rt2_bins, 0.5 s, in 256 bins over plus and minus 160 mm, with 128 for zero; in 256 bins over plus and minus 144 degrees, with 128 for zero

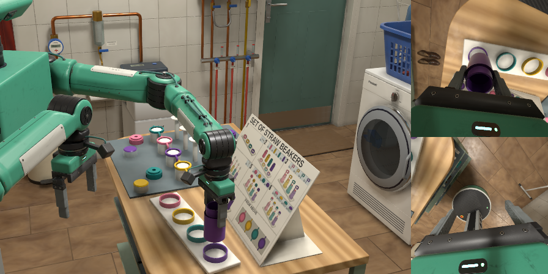R 362 -269 269, 0 0 -100, -21 -98 0, 110. L 661 -99 136, 0 -1 -100, -56 83 -1, 57. Base. Camera 737 -1224 873, -8 91 -41, 99 10 2

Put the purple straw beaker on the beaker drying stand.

0 128 128 128 128 128 128 0 131 124 104 128 128 128 146 128 128 128
